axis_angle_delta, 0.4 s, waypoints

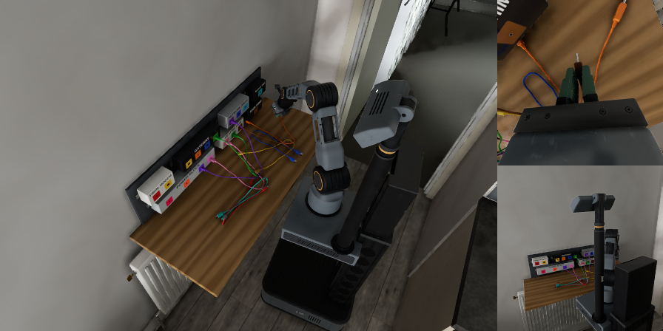R 424 -408 981, 34 -26 -90, -60 -80 0, 11. Base. Camera 35 859 2099, 26 -59 -76, -92 -40 0

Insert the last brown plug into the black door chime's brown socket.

position: 3.7 1.5 0.4; rotation: 0.01 -0.02 1.00 20.7; gripper: 0.0
base: 0.0 0.0 0.0
